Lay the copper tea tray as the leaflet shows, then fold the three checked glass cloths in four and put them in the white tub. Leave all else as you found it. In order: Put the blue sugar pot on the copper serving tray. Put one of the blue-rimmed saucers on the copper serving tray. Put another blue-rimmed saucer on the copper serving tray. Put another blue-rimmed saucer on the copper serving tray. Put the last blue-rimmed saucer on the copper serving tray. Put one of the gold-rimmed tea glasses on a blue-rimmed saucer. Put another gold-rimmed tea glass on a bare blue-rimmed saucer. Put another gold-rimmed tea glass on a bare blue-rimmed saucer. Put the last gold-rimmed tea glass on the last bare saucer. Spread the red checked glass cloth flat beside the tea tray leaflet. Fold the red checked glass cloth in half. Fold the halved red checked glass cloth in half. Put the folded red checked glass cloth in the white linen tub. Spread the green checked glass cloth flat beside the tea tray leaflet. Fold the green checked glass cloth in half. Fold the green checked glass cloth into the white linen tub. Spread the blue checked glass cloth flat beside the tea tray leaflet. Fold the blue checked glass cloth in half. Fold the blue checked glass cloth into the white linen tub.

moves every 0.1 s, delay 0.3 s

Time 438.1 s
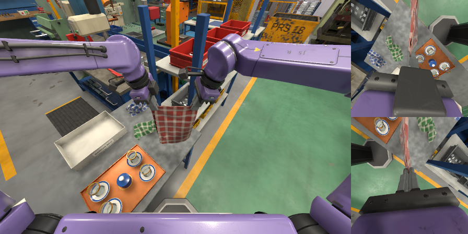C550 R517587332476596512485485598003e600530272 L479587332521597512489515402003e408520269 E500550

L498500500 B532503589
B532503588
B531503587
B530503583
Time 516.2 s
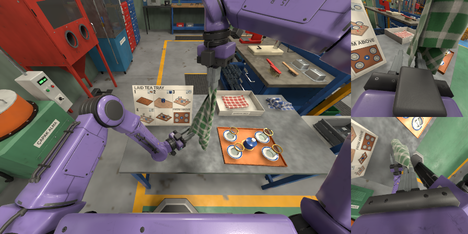C550 R532565335515598485569479431002e579522281 L523646344579507561562500421034e448565306 E500550

hold
hold
hold
hold
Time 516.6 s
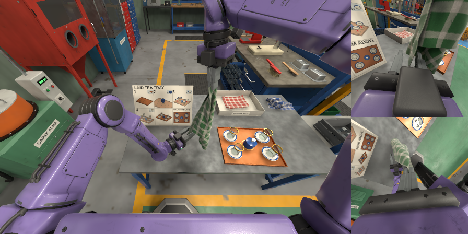C550 R532565335515598485569479431002e579522281 L523646344579507561562500421034e448565306 E500550

hold
hold
hold
hold
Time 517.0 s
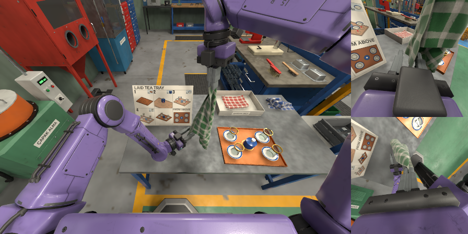C550 R532565335515598485569479431002e579522281 L523646344579507561562500421034e448565306 E500550

hold
hold
hold
L500500500500500500466
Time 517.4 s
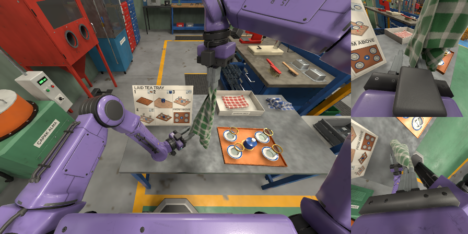C550 R532565335515598485569479431002e579522281 L523646344579507561562500421034e448565306 E500550

hold
hold
hold
hold
hold
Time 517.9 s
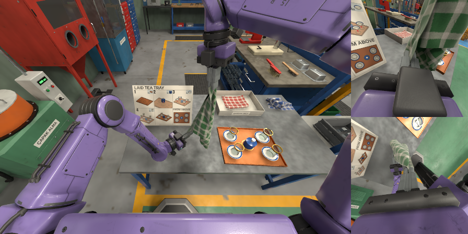C550 R532565335515598485569479431002e579522281 L523646344579507561562500421006e448565306 E500550

hold
hold
hold
hold
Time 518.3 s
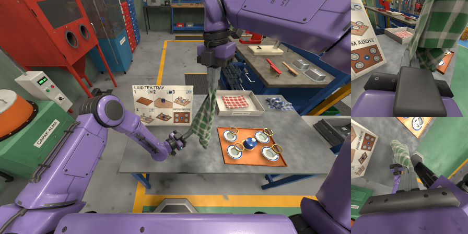C550 R532565335515598485569479431002e579522281 L523646344579507561562500421006e448565306 E500550

hold
hold
hold
hold
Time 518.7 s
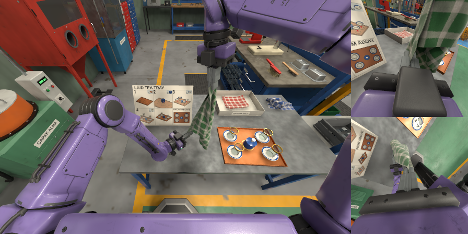C550 R532565335515598485569479431002e579522281 L523646344579507561562500421006e448565306 E500550

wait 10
R500500500500498501500 L498500499500500502500
R501501500500496501500 L495500498499500504500
R502503500501491501500 L490500496498500508500
R503505501501486501500 L485500495496500511500
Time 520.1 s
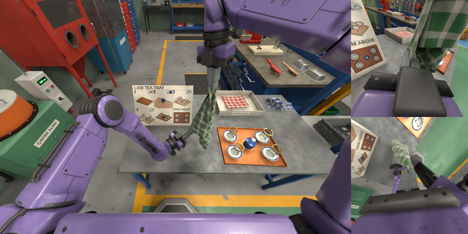C550 R532565335515598485569479431002e579522281 L523646344579507561562500421006e448565306 E500550

R504507501501481502500 L480499493495500515500
R505508501501477502500 L476499491494500519500
R506509501501475503500 L473499490494500521500
R506509501502474503500 L472500490494500522500
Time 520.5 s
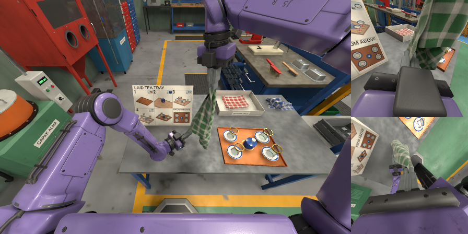C550 R532565335515598487574480436002e580522281 L521646343578513561562502421006e447561305 E500550

R506509502502473503500 L471500490493500522500
R505509502502473503500 L471499490493500522500
R505510502501473503500 L471498491493501522500
R505511502501474503500 L472497491493502522500
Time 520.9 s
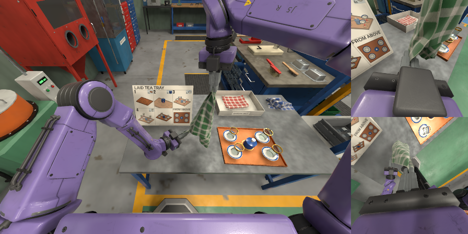C550 R534568336515599491588483456002e584523280 L514646341574532560560509421006e447549302 E500550

R504512501500474503500 L472496492493504522500
R504514501500473502500 L473495493493506521500
R503514501500473502500 L473494494493507521500
R503515502500473503500 L473494494493507521500
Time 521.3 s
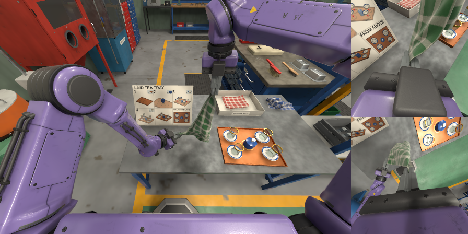C550 R535571337513599497597486481002e588525280 L505646338565551556557517419006e448537295 E500550

R503515502500473503500 L473494494493507521500
R504515501500474503500 L473493493493507521500
R504515501500473503500 L473492494493507521500
R504515502499474503500 L473491494493507520500
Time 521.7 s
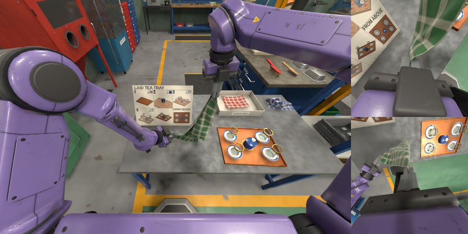C550 R537575337511599500599489509002e592527280 L497644336555568548547522415006e447528288 E500550

R503515503499473502500 L473489497493507519500
R504515505499473502500 L474486499493507518500
R505516507499473502500 L475482502492507517500
R506517508498473502500 L476478504492507515500
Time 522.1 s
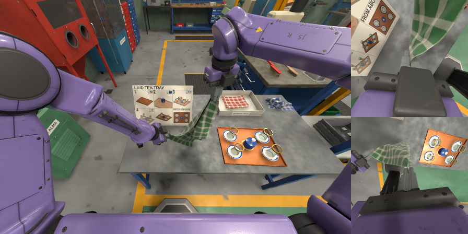C550 R538580337508600503593492536002e596530280 L489642334542582539536524410006e443522283 E500550

R507517509498474502500 L476476506492507514500
R507517510498474502500 L476474507492507514500
R507517510498474502500 L476474507492507513500
R507517511498473502500 L477473507492507513500
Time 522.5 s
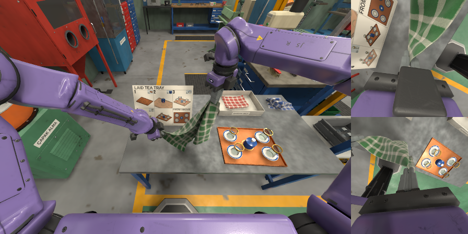C550 R539584339505600503580494560002e598533281 L482637334530591530525522406006e431520280 E500550

R508517511498473502500 L478472509492507513500
R508518512498473502500 L479471511492507512500
R508518514499474501500 L479468516492506511500
R509518516499474501500 L480464522492506510500
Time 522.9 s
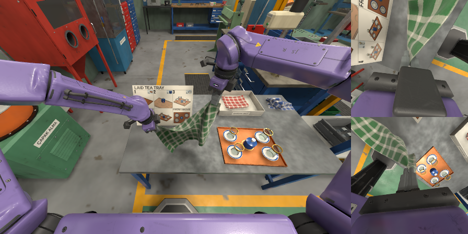C550 R541590342502600502561497580002e600536282 L475630336519596520516517403006e421521279 E500550

R509517519500474500500 L481459530492505508500
R509517521500474500500 L483457535492505507500
R509516521500476500500 L485458536493505506500
R509515519500478500500 L487462533494504505500
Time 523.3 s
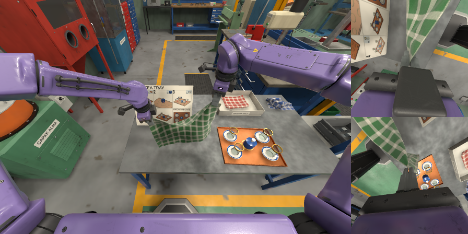C550 R543595346500600500537500593002e600539284 L468620340508599511508511401006e418522278 E500550

R507512515500483500500 L490469526495503503500
R505508511500487500500 L493477519496503502500
R503505506 L495486511
L497493505499501501500
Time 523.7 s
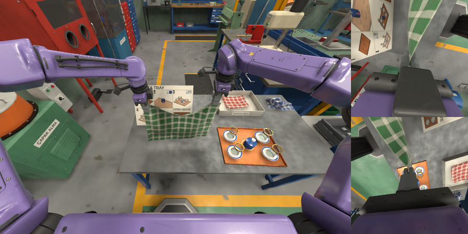C550 R546600352500600500512500599002e599541287 L463608350502600503502503400006e420524282 E500550

hold
R500500500
hold
hold
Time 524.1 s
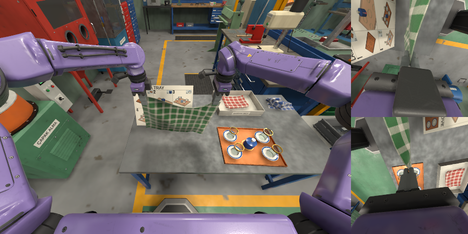C550 R547602355500600500501500600002e598542288 L462602355501600500500500400006e422526284 E500550

hold
hold
hold
hold
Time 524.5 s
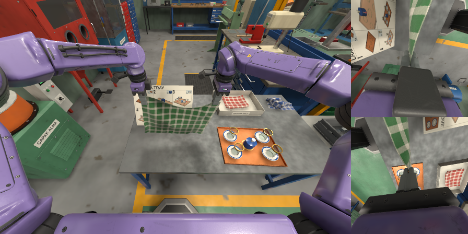C550 R547602355500600500500500600002e598543289 L461602355500600500500500400006e422526284 E500550

hold
hold
hold
hold
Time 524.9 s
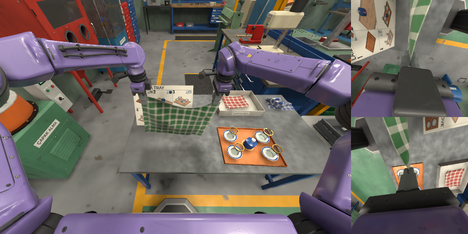C550 R547602355500600500500500600002e598543288 L461602355500600500500500400006e422526284 E500550

hold
hold
hold
hold
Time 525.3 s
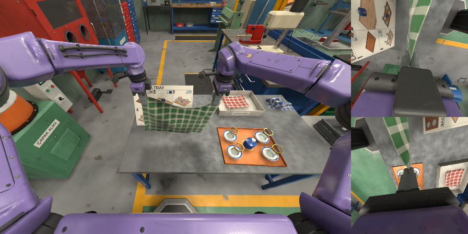C550 R547602355500600500500500600002e598542288 L461602355500600500500500400006e422526284 E500550

hold
hold
hold
hold
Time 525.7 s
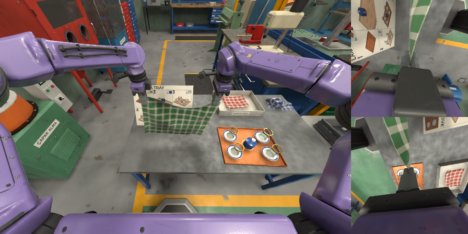C550 R547602355500600500500500600002e598542288 L461602355500600500500500400006e422526284 E500550

hold
hold
hold
hold
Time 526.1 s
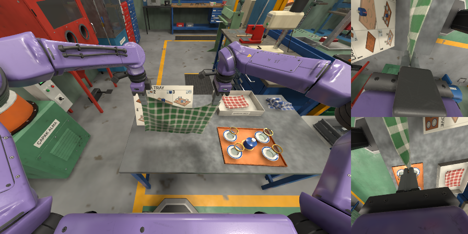C550 R547602355500600500500500600002e598542288 L461602355500600500500500400006e422526284 E500550

hold
hold
hold
hold
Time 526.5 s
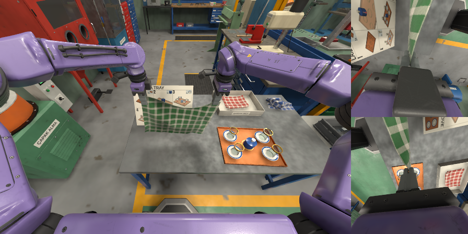C550 R547602355500600500500500600002e598542288 L461602355500600500500500400006e422526284 E500550

hold
hold
hold
hold
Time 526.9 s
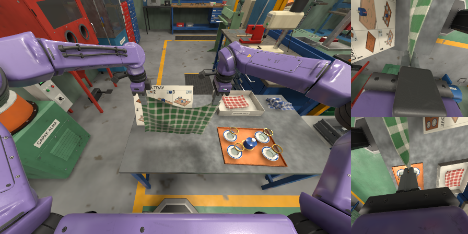C550 R547602355500600500500500600002e598542288 L461602355500600500500500400006e422526284 E500550

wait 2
R500500494499499500500 L500500495499500500500
R500500488498499500500 L499501488
R501500475497500500500 L498502476497500500500
R502500464495500500500 L497503464495500500500
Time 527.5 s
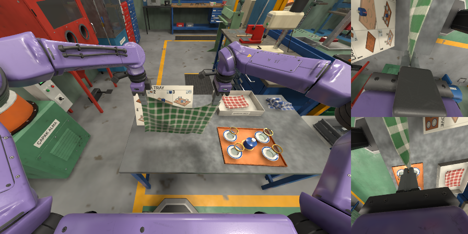C550 R547602355500600500500500600002e598542288 L461602355500600500500500400006e422526284 E500550

R502500451494500500500 L497504451493500500500
R503501441492500500500 L497505441492500500500
R503501436491500500500 L497506436491500500500e479488474
R503502433490500500500 L496507433490500500500
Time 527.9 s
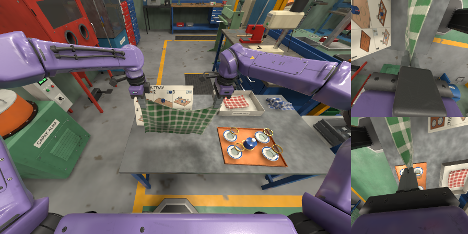C550 R548602348500600497500503600002e601542286 L461603348500600497500497400006e420524281 E500550

R503503433490500500500 L496508432490500500500
R502506433490500500500 L496510432489500500500
R502510433489500500500 L497513433489500500500
R501514433488500500500 L498516434488500500500
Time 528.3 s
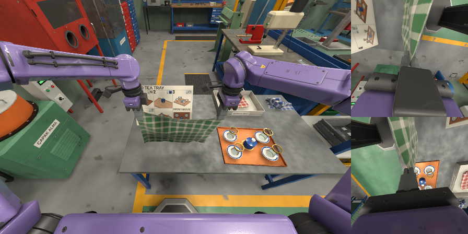C550 R549603330500599488500512599002e608542280 L460605330500599489500489401006e415520274 E500550

R501518435488500500500 L499519435488501501500
R500522438488500500500 L499522437488500501500
R500527444489500500500 L499527443488500500500e491504498
R500534450490500500500 L499534450490500500500e493507506
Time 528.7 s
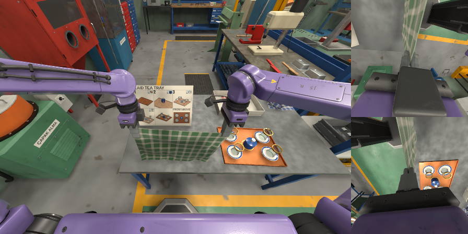C550 R549606310500598478500522598002e616544273 L460609310501598479500479402006e410518267 E500550

R500542460492500500500 L499542461491500500500
R500550470493500500500 L499550470
R500554480 L499554480495500500500
R500556486496500500500 L500557486
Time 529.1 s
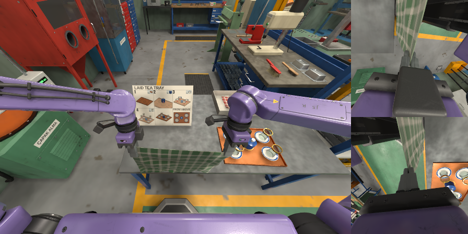C550 R549614294500595468500532595002e621549269 L460617294500595468500468405006e407518265 E500550

R500555491 L500556491
R500554495 L500554494
R500551498 L499551498
R500549501 L499548501
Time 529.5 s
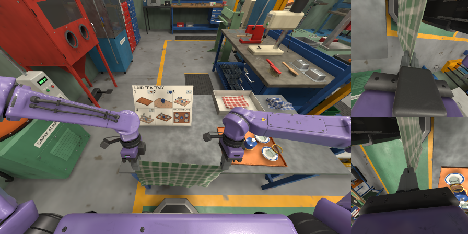C550 R549630287500593463500537593002e622555270 L460633287500593463500463407006e409522273 E500550

R501544508 L500544507
R501538513 L500538512e510526527
R501527513 L500527512
hold
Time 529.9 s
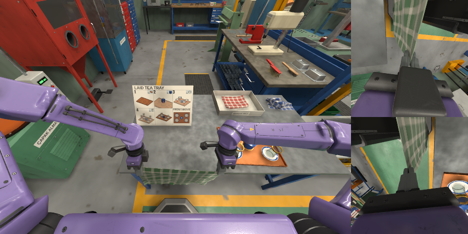C550 R549645286500592462500538592002e620560276 L460648286500593463500463407006e414528284 E500550

hold
hold
hold
hold
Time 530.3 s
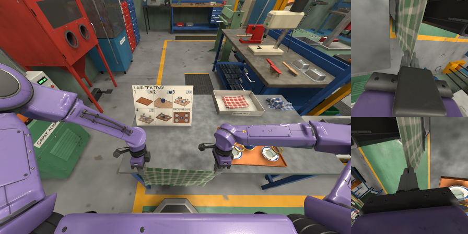C550 R549653289500592462500538592002e618563280 L460656289500593463500463407006e417535290 E500550

hold
hold
hold
hold
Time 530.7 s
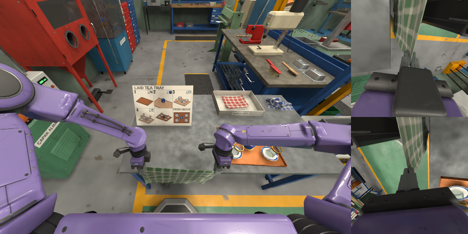C550 R549653290500593462500538593002e617563281 L460656289500593463500463407006e417535291 E500550

hold
hold
hold
R500505512501500499500 L499505511
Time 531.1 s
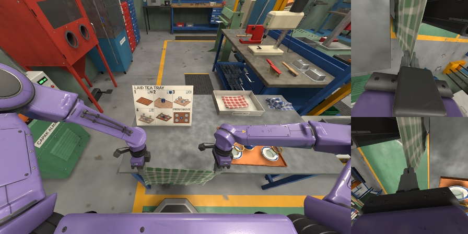C550 R549653290500593462500538593002e618563280 L460656289500593463500463407006e417535291 E500550

R500511524 L500510523
R500515537 L500514534501500500500
R500516544501500500500 L500515541
R501516547 L500515544502500500500
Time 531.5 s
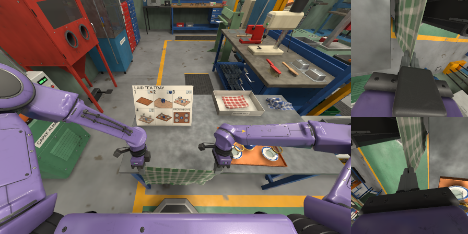C550 R549654291500593463500537593002e617563281 L460657290500593463500463407006e417536291 E500550

R501515547502500500500 L500514544
R501515546 L500513543502500500500
R501515546503500500500 L500513543502500500500
R500515545503500500500 L500513543502500500500
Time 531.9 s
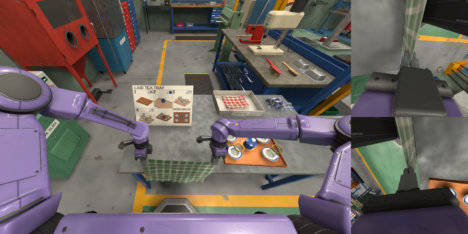C550 R549659303500593463500537593002e613564286 L460661302500593464500464407006e418541294 E500550

R501516544503500500500 L500514542503500500500
R501516543504500500500 L500514540504500500500
R501516541504500500500 L500514538504500500500
R501515540505500500500 L500514537504500500500
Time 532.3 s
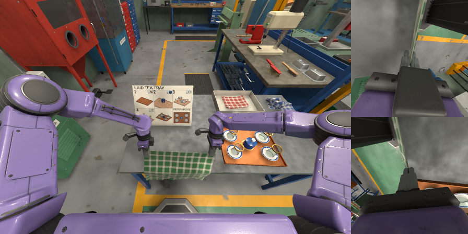C550 R549663317500594465500535594002e607567292 L460665315500594465500465406006e420547299 E500550

R501516540505499500500 L500514537505500500500
R500516539505499500500 L500515537505500500500e505523508
R501516539505500500500 L500515537505500500500e505523507
R500516538505500500500 L500515536505500500500
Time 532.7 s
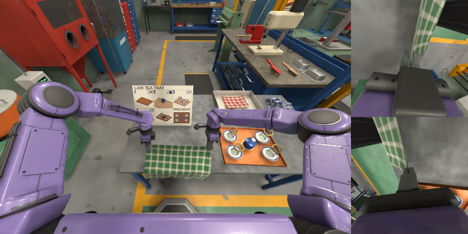C550 R549668329500595468500532595002e601570297 L460669326500595469500469405006e422553302 E500550

R501515538506500499500 L500514535505500500500
R501515537506500499500 L500513534506500500500
R501514536506500499500 L500512534506500500500
R501514534507500500500 L500511533507500500500
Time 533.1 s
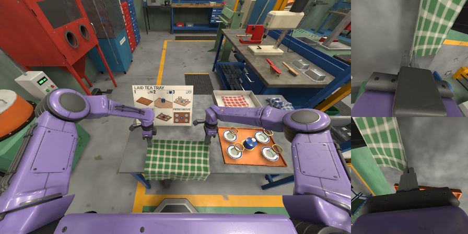C550 R549673340499596473500527596002e595574300 L460674337500596473500473404006e424560304 E500550

R501513533507500500500 L500511531507500500500
R501512530507500500500 L500510529507500500500
R501510526506500500500 L500509525506500500500
R501508521505500500500 L500506520505500500500
